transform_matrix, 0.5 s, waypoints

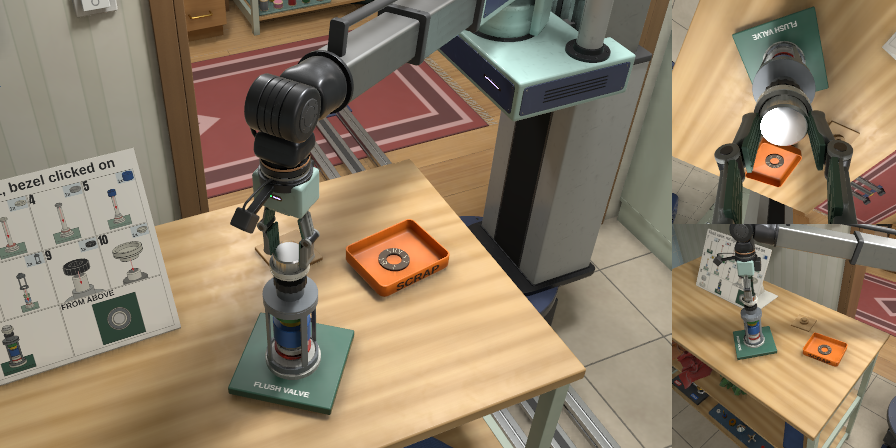R 747 540 250, 0 0 -100, 62 -79 0, 42. Camera 1029 1316 1021, -31 -68 -66, -91 41 1
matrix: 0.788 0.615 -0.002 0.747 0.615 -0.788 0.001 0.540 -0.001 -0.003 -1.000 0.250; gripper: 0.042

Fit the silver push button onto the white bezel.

matrix: 0.788 0.615 -0.002 0.747 0.616 -0.788 0.001 0.540 -0.001 -0.002 -1.000 0.246; gripper: 0.034
